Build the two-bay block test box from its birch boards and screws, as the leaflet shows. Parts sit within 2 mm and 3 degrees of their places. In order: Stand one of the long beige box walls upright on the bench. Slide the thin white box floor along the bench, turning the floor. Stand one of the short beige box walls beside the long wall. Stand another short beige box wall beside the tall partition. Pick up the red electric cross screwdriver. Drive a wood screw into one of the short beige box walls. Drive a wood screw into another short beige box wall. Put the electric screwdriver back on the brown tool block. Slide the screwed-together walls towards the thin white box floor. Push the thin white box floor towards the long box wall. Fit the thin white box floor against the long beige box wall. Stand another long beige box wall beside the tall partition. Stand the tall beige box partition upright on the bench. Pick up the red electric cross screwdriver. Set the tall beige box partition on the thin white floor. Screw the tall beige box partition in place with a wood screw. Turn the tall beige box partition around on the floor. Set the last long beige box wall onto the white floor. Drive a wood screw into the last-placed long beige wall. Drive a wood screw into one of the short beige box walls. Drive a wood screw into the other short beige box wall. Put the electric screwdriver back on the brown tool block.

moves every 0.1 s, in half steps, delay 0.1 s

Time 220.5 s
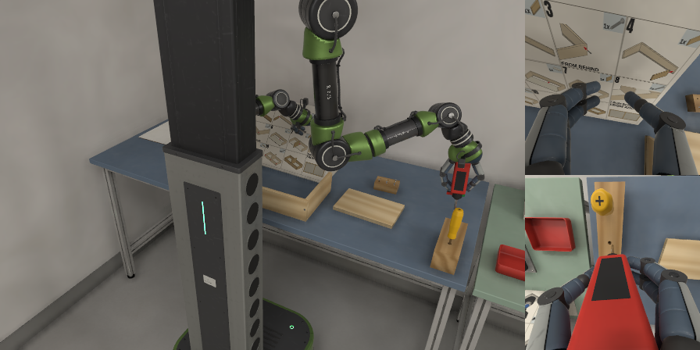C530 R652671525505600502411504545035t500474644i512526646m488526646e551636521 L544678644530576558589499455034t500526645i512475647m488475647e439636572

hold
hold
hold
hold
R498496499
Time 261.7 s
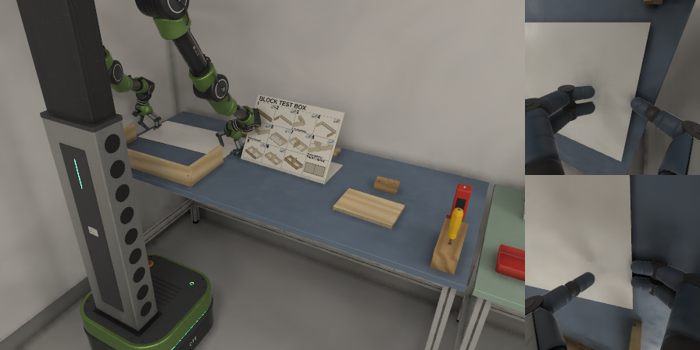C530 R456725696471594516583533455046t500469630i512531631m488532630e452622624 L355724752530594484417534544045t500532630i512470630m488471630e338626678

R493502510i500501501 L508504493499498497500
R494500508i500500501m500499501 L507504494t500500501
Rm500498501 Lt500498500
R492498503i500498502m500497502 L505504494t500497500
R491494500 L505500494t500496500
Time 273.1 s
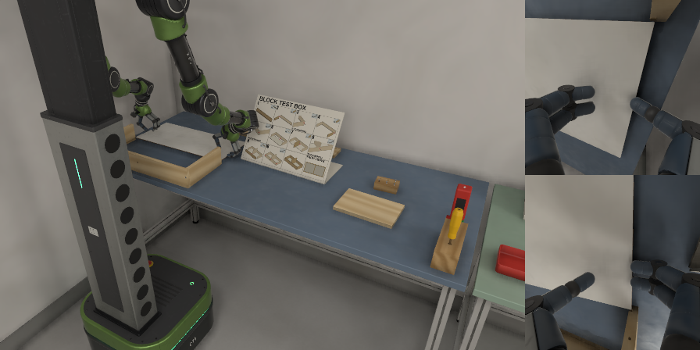C530 R453723686471594516582533454045t500469630i512530631m488530631e443631607 L354723746529594484417533546044t500531629i512470630m488471630e336630668

R487496501
R487496501 L508502486
hold
R487498501 L508502486
hold
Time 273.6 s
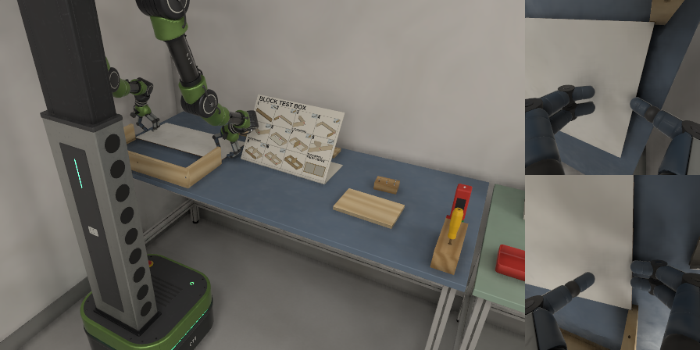C530 R453723685471594516582533454045t500469630i512530631m488530630e442632606 L354723745529594484417533546044t500531629i512470630m488471630e336631668

R487498501 L509502484
R487496501
L509500484
R487496501
hold
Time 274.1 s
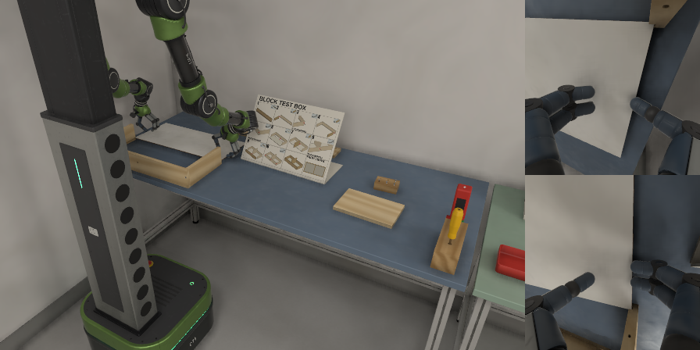C530 R452723685471594516582533454045t500469630i512530631m488530630e442632605 L354723745529594484417533546044t500531629i512470630m488471630e336631667

R488496501m500487495 L510500487
R488496501
R487496499 L510500487
L510500487
Ri500486495 L510500487
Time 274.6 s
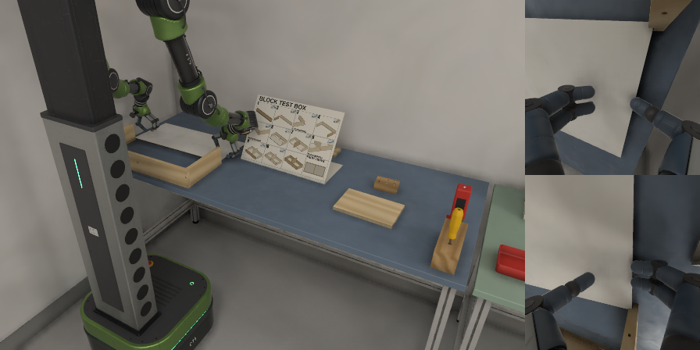C530 R452723684471594516582533454045t500469630i512531631m488530630e442632605 L353723744529594484417533546044t500531629i512470630m488471630e336631666

R488494501 L508500486
hold
R488496501 L510500487
R487496501 L510500487
hold
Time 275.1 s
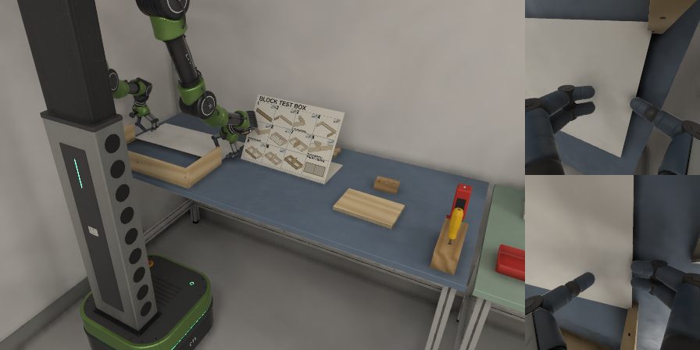C530 R452723684471594516582533454045t500469630i512531631m488530630e441632604 L353723744529594484417533546044t500531629i512470630m488471630e336631666

hold
hold
R488496501 L510500487
R487496501
R487494499 L508500486
R486494498i500485495 L509498484
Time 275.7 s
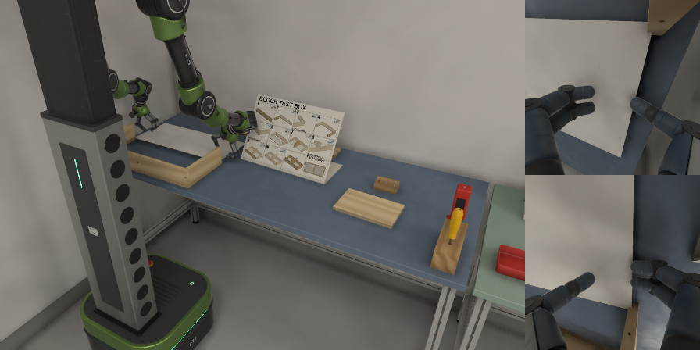C530 R452723683471594516582533454045t500469630i512531631m488530630e441633604 L353722743529594484417533546044t500531630i512470630m488471630e336632665

R485494495 L507498484t500484493
R485494495 L507498484
R484494493m500486496 L506500481
R482494492 L505500480
R480496486 L504500477
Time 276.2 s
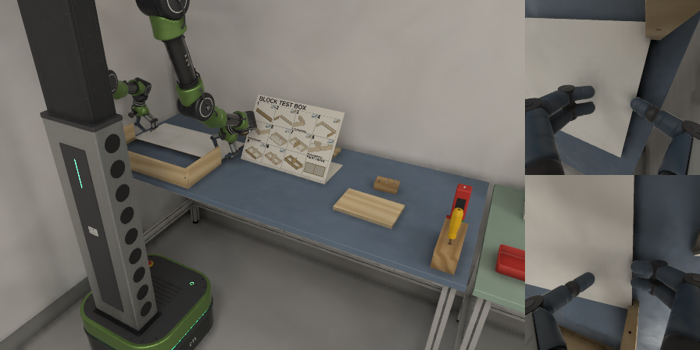C530 R451722682471594516582533454045t500469630i512531631m488530631e439633601 L352722742529594484417533546044t500531629i512470630m488471630e335632663

R479496484i500485494m500486495 L503500475
R477496483 L502500472
R479496484 L500500471
R477496483 L500500471t500483493
R480496486 L500502471
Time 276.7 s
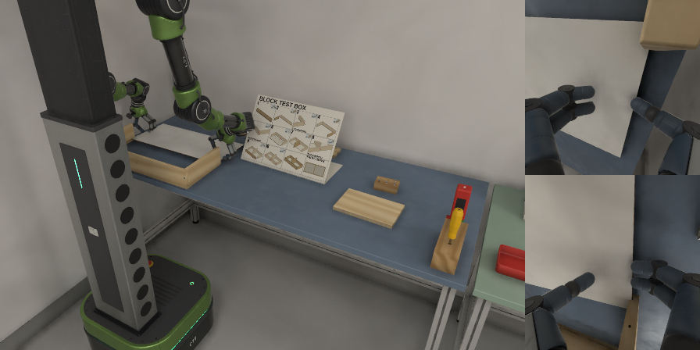C530 R449722678471594516582533454045t500469630i512531631m488530631e436635597 L351722739529594484417533546044t500532629i512470630m488471630e334633659

R481498489 L501502474
R484498493 L501502474
R485496495i500484494 L504500477
L505500480t500482493
R488496501
